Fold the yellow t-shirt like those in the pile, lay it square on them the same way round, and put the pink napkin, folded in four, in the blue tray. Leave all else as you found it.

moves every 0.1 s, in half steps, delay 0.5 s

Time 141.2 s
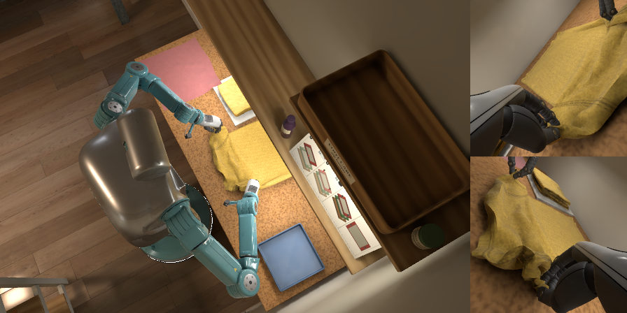C573 R517920342500600501534499594001t516543621i521558624m504559624e507860247 L476914412500600500401500486000t517456622i524444625m504447624e396869457

Ri500483493
Rt502518492m500494498
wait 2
Ri498482493
Rt502518491
hold
Rt503519491m501494498
R500494498e498494502 L500490498e494504490
R500476498e494484501 L500472498e483506476
R500458498m500494497e488472499 L500456500e479500467
R500448500t503520491i500482493e488466499 L498450500e479494465
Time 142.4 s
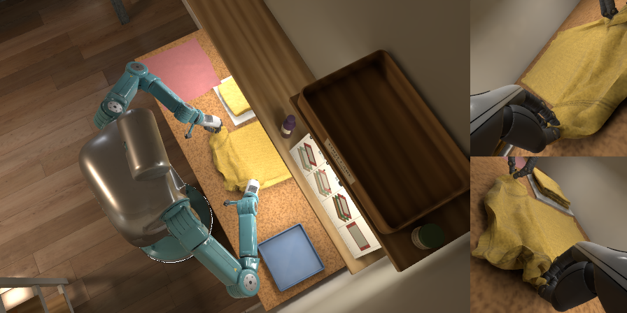C573 R517920342500600501534499594000t515544621i520558625m504555623e507860247 L476914412500600500401500486000t517456622i524444625m504447624e396869457

R500448500e490464500 L500450500e483490466
R500456500e490468500 L502456500e485488466
R500468500i498482492m500493497e487474501 L500468500e483488466
Rt503520490i497482492e491488502 Le487504468
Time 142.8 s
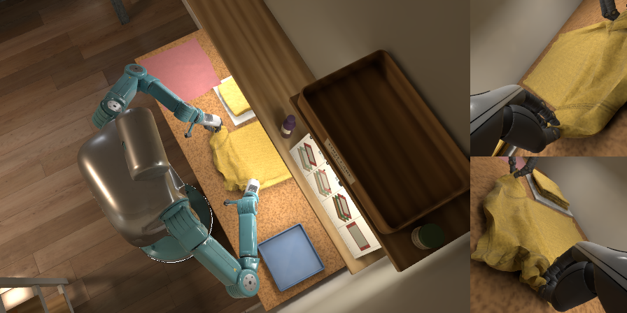C573 R517916342500600500534500594000t515544622i520558625m505555624e506858247 L476910412500600500401500486000t517456622i524444625m504447624e395870454

hold
Rt503520490m501493497
L502498502
hold
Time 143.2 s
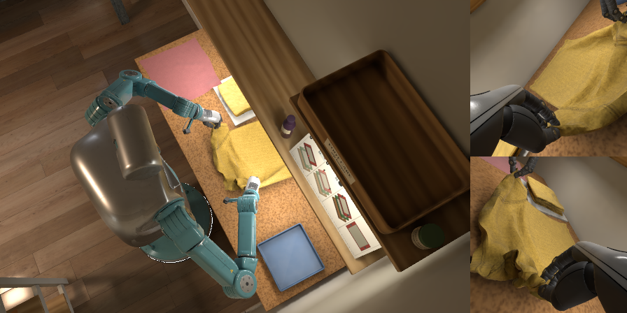C573 R517906342500600500534500594000t515544622i523557625m504555624e504851247 L476899412500600500401500486000t517456622i524444625m504447624e391868447

hold
R501500496 L498502500
R500502490500502500500 L496504499
R502502482500504500500 L494506499
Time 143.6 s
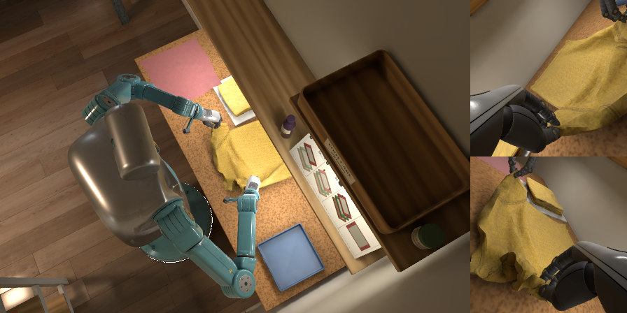C573 R517906342500600500534500594000t515544622i523556625m504555624e503850247 L476899412500600500401500486000t517456622i524444625m504447624e390868443

R503500478500504500500 L494508499
R504502474500506500500 L492510498
R504502472500506500500 L492512498
R503502470500506500500 L490512498
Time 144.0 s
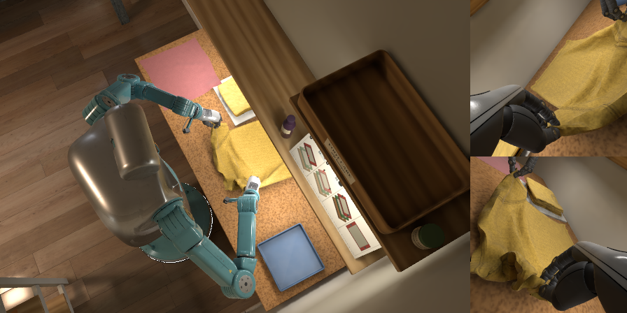C573 R517905341500600500535500594000t515544622i523556625m504555624e503849246 L476899412500600500401500486000t517456622i524444625m504447624e390868443

R503502470498506500500 L490512498
R505502470498506500500 L490512498
R505502470500506500500 L492512498
R502502472500506500500 L492510498498502500500
